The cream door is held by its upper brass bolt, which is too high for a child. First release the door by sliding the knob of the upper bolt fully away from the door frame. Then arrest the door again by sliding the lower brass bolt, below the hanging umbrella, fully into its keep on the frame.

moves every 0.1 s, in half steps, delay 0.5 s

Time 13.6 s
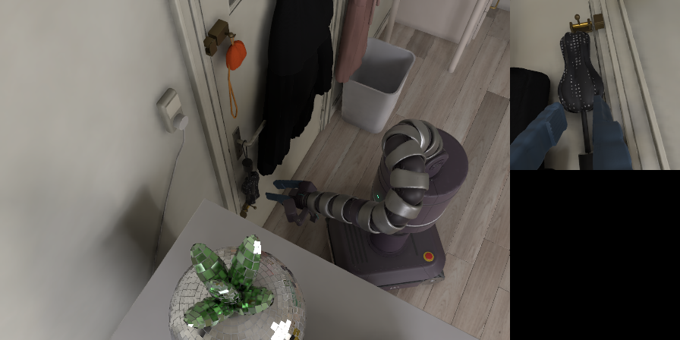C561 R485932457430558542448500414040e571849394

R492584514
R493566512
R492544508497498503500
R495528507
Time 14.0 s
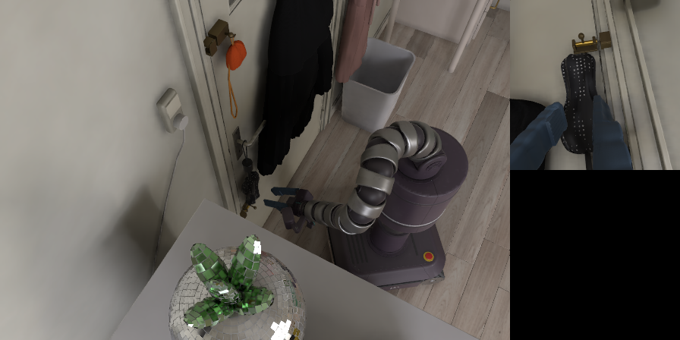C561 R482956460428555543449501414040e551861400

R496510505
hold
hold
hold
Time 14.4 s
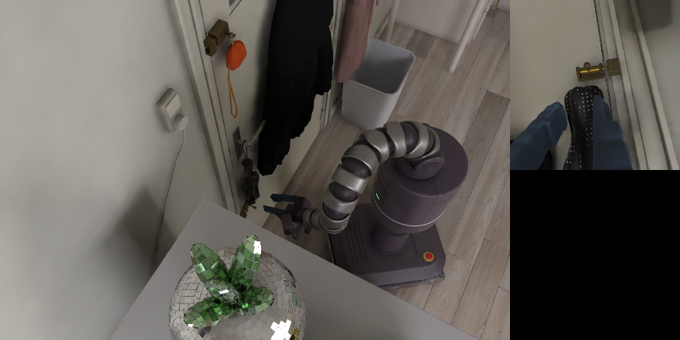C561 R480975463427553544449501414040e539878410

hold
R497496501
hold
hold
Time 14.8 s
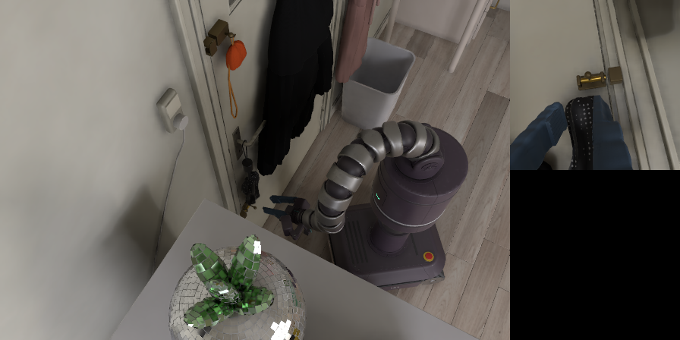C561 R480979464427553543450500414040e537881413

R500496500
hold
R502498501
R498512516
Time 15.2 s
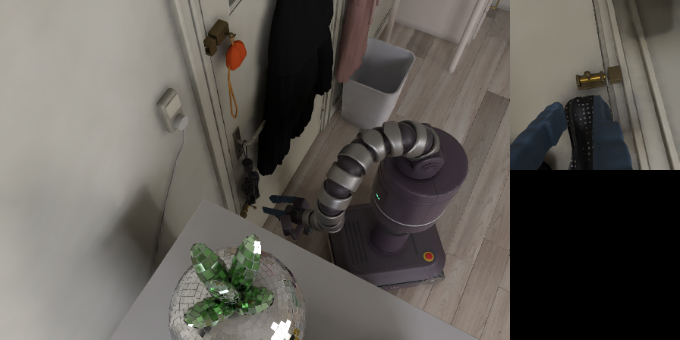C561 R479979464427553543450500414040e537881414

R494532536
R492550551
R495562559
R495550554
R498536536
R499516517
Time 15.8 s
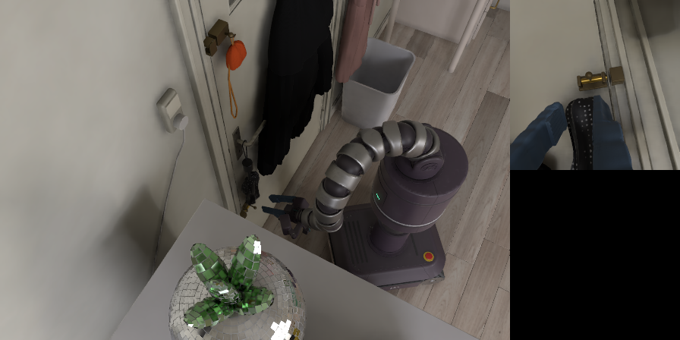C561 R478981466426553543450500414040e535882416

hold
R502498501
hold
hold
